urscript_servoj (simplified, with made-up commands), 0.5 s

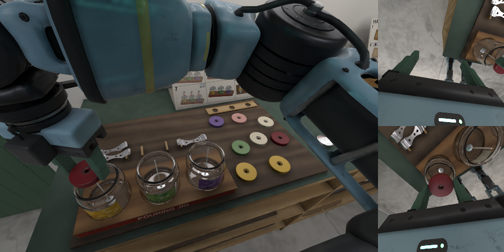R joints 139 -4 -86 85 108 -94 116, 410 110 160, 0 0 -100, -42 -91 0, 55. L joints 139 63 -79 119 -69 109 -120, 404 302 192, 0 1 -100, -1 -100 -1, 98. Torso joints 358. Base. Head -16 42. Camera 211 -23 405, 71 -20 -68, -28 -96 0
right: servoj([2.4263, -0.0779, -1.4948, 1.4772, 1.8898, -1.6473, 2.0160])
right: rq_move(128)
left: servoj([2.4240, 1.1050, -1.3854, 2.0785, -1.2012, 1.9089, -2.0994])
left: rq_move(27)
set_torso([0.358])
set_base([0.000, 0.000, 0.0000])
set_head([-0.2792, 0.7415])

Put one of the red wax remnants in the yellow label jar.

right: servoj([2.3773, -0.0736, -1.5272, 1.5134, 1.8481, -1.6066, 2.0337])
right: rq_move(157)
set_base([0.000, 0.000, 0.0001])
set_head([-0.2763, 0.7402])
